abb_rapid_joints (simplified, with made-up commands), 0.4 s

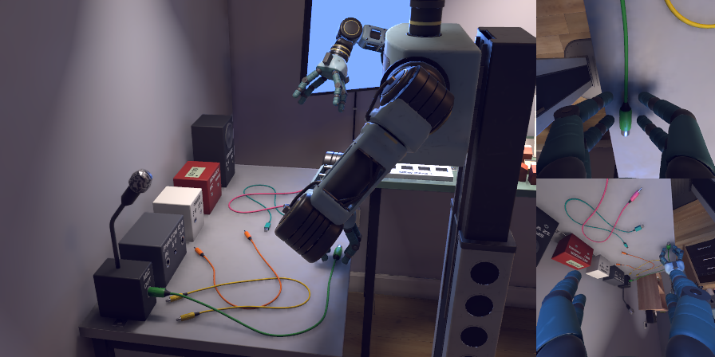R joints 112 131 -103 138 118 -79 -145, 291 -321 296, 31 60 -74, -89 46 0, 112, tips 19 -66 131, 19 66 131, -19 66 131, -19 -66 131. L joints 40 25 -96 122 -143 92 94, 206 21 24, 0 0 -100, 100 -9 0, 32, tips 19 24 131, 19 -24 131, -19 -24 131, -19 24 131. Torso joints 750. Base. Camera 137 1140 717, 18 -89 -41, -98 -19 -2
T_ROB_R: MoveAbsJ [112.2,131.4,-102.8,137.6,117.5,-78.6,-145.0], v10, fine, tool0;
T_ROB_R: g_MoveTo 111.7;
T_ROB_R: Set_thumb [18.6,-65.9,131.1];
T_ROB_R: Set_index [18.6,65.7,131.2];
T_ROB_R: Set_middle [-18.6,65.8,131.2];
T_ROB_R: Set_ring [-18.6,-65.8,131.2];
T_ROB_L: MoveAbsJ [39.8,25.0,-96.3,121.9,-143.0,91.7,93.5], v10, fine, tool0;
T_ROB_L: g_MoveTo 31.6;
T_ROB_L: Set_thumb [18.7,23.9,130.8];
T_ROB_L: Set_index [18.6,-23.9,130.9];
T_ROB_L: Set_middle [-18.6,-23.6,131.2];
T_ROB_L: Set_ring [-18.6,23.9,131.1];
Set_torso [750.5];
Set_base [0.0,0.0,0.0];

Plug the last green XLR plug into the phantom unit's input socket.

T_ROB_R: Set_thumb [18.6,-65.8,131.2];
T_ROB_R: Set_middle [-18.6,65.7,131.2];
T_ROB_R: Set_ring [-18.6,-65.7,131.2];
T_ROB_L: MoveAbsJ [39.3,25.0,-96.9,120.4,-144.0,90.3,93.1], v30, fine, tool0;
T_ROB_L: g_MoveTo 31.7;
T_ROB_L: Set_thumb [18.7,23.9,130.7];
T_ROB_L: Set_index [18.6,-24.4,131.1];
T_ROB_L: Set_middle [-18.6,-23.5,131.3];
T_ROB_L: Set_ring [-18.6,24.5,130.9];
